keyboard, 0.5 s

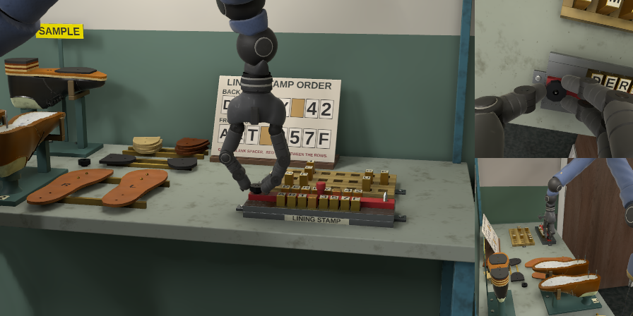R 33 433 1476, -1 100 0, 100 1 -10, 19, tips 0 -21 176, 15 19 177, -15 21 178. Base. Camera 1294, 0 25 97, 100 1 0

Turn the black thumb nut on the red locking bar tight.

> d1 w1 e22 x17 thumb 0 3 -1 index 0 -2 0 middle 0 -4 -1
